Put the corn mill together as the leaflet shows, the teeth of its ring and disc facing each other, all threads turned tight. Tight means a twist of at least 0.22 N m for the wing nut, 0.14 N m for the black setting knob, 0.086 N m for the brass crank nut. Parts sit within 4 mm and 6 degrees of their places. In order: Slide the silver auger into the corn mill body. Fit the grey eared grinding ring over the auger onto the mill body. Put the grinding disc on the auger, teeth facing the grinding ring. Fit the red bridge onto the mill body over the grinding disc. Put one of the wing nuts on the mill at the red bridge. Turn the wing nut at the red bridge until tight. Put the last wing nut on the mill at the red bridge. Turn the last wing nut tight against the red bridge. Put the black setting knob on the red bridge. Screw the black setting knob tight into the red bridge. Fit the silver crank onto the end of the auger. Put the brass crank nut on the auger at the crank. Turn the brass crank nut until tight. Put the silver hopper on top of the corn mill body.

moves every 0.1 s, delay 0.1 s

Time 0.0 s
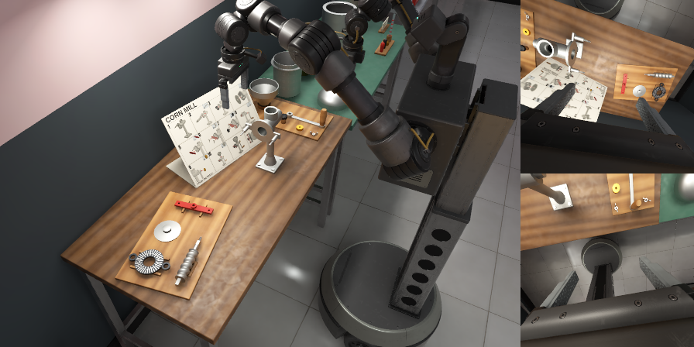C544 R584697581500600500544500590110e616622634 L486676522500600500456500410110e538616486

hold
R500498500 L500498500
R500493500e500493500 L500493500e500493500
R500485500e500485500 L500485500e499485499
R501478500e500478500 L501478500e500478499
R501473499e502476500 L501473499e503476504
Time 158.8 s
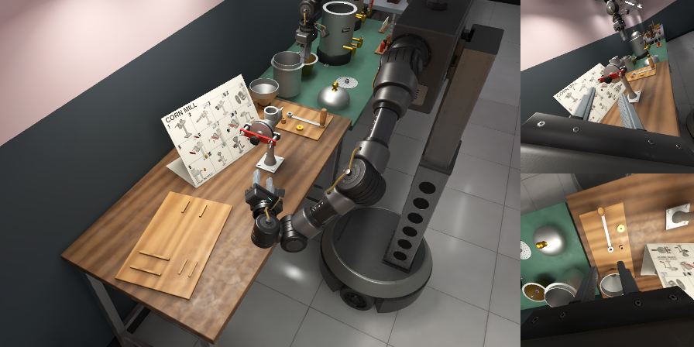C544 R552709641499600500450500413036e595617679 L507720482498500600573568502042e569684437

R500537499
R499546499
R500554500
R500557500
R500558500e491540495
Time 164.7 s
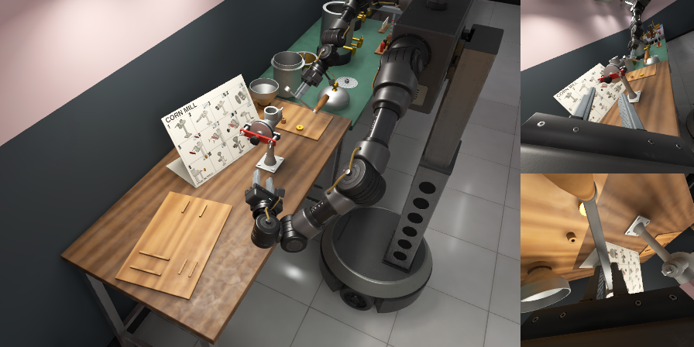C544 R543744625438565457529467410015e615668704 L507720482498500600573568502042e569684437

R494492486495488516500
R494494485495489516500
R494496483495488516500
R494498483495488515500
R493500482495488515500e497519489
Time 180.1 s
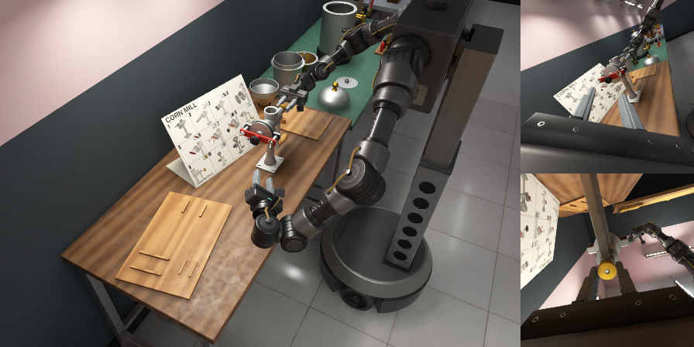C544 R526731586452500412588500452031e612705677 L507720482498500600573568502042e569684437

hold
hold
R500500499490500481500
R500500499480500463500
R500500498473500452500
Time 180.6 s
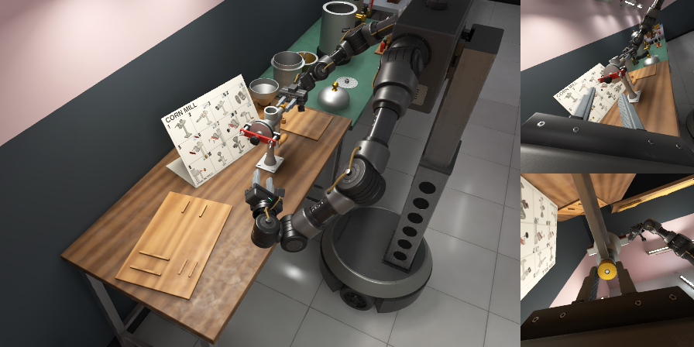C544 R526731586452500412585474454031e613706676 L507720482498500600573568502042e569684437

R500500498473500452500
R500500498473500451500
R500500498473500451500
R500500499473500451500
R500500499474500453500
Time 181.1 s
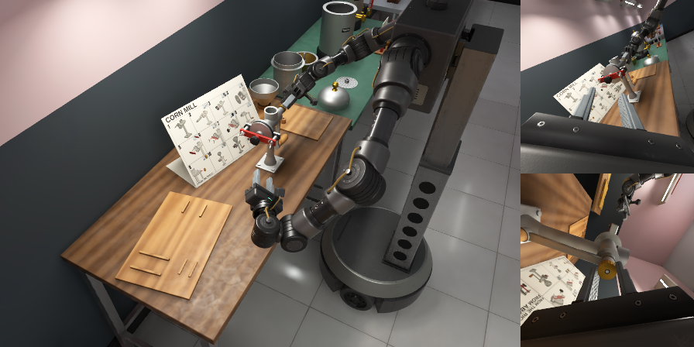C544 R526731586452500412531407483031e617712673 L507720482498500600573568502042e569684437

R501500501479500463500
R502500502486500474500
R502500502493500487500
R502500502497500495500
hold
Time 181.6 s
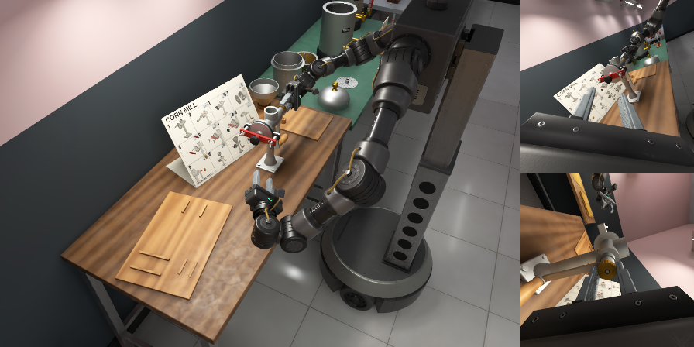C544 R526731586452500412492400504031e618715670 L507720481497500600573568502042e569684437

hold
hold
R501499500
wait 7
R501500500500500500510
hold
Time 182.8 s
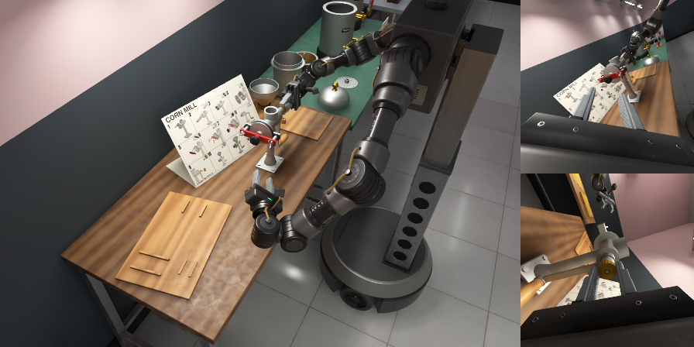C544 R526731586452501412492400504031e618715670 L507720482498500600573568502042e569684437

hold
hold
R500499501
R499497500
R501495499
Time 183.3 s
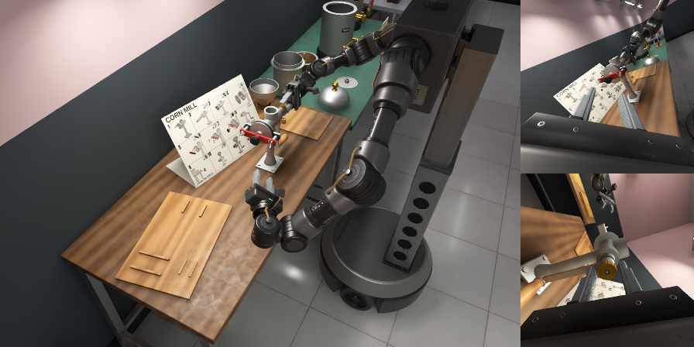C544 R526731586452501412492400504041e618715670 L507720481498500600573568502042e569684437

R508494495499500500500
R514493492
R514486492
R508480496
R500477500
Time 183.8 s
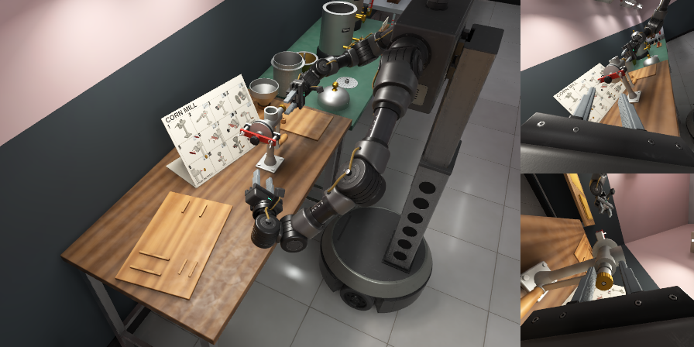C544 R531726583452500412492400504041e621716672 L507720481498500600573568502042e569684437

R493480504
R486487508
R481495510
R479503512
R480508511
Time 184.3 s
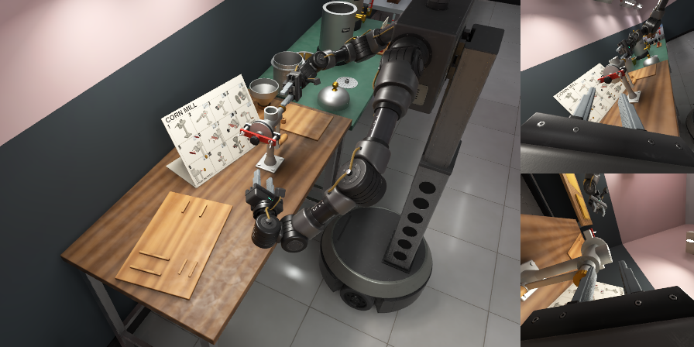C544 R525720586453499412493400505040e616712673 L507720481498500600573568502042e569684437

R484515509501501500500
R492521504
R501525499
R508522495
R516515491
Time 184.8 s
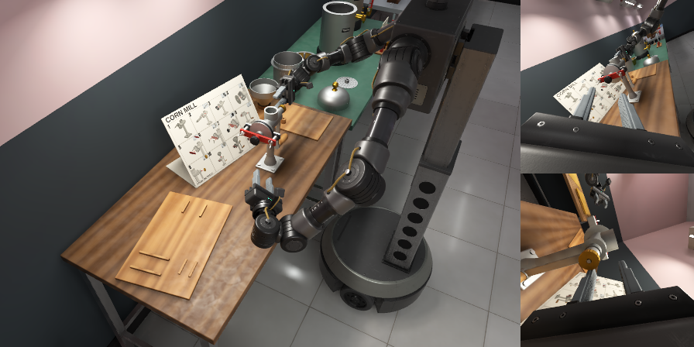C544 R520728588452500413493400504041e615712670 L507720482498500600573568502042e569684437

R522506488
R524498487
R521494489
R515486492
R507480496
